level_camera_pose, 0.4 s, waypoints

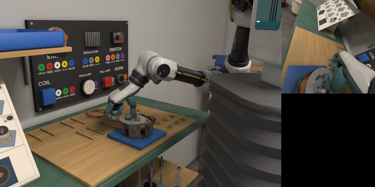R -65 329 811, -3 100 6, -94 -1 -33, 16, tips 17 25 107, 17 68 108, 7 44 74, -10 40 66, -21 38 59. Base. Camera 405, 0 27 96, 100 -1 0
R484582453497600506406499467016t500500500i500500500m500500500r500500500l500500500 B500500500

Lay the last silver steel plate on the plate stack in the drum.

R484580454502600506406504468015t500499500m500500499
